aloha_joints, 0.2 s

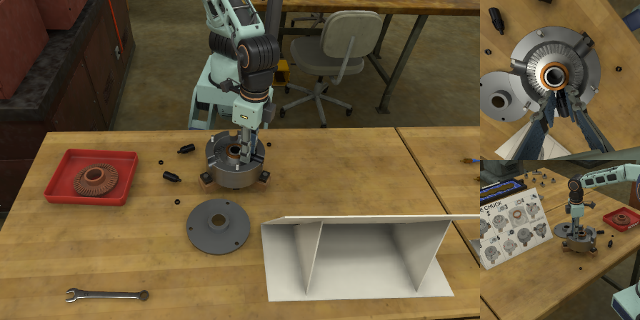R joints 27 26 57 99 -24 68 143, 480 134 979, 0 0 -100, -96 28 0, 20. Torso joints 273. Base. Camera 1079 175 1583, -68 -7 -73, -16 99 6
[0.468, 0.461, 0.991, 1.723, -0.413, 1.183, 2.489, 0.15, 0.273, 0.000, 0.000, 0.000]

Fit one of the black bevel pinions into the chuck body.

[0.465, 0.464, 0.985, 1.733, -0.417, 1.169, 2.492, 0.00, 0.274, 0.000, 0.000, 0.000]
